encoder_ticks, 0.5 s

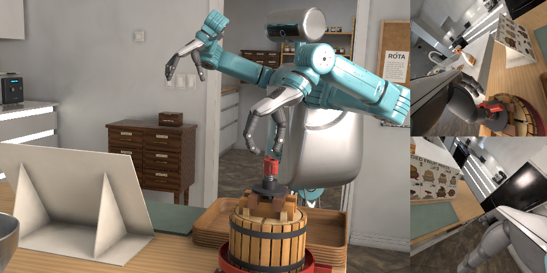R joints 112 11 -67 96 71 -109 77, 457 -4 423, 0 0 -100, 100 0 0, 96, tips 15 -12 123, 21 106 124, 4 106 125. L joints 104 106 -76 92 87 -75 1, 337 649 308, 0 0 -100, -96 -28 0, 38, tips 15 -20 124, 24 -73 125, 7 -73 125. Torso joints 361. Base. Camera 604 1616 506, -13 -98 -18, -99 13 3
3325,2174,1281,3137,2858,803,2930,96,15,-12,123,21,106,124,4,106,125,3234,3259,1178,3092,3041,1189,2057,38,15,-20,124,24,-73,125,7,-73,125,361,0,0,2048

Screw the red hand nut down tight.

3325,2174,1281,3137,2858,803,2930,96,15,-12,123,21,106,124,4,106,125,3200,3252,1198,3183,2916,1165,2325,38,15,-21,124,24,-73,125,7,-73,125,361,0,0,2048
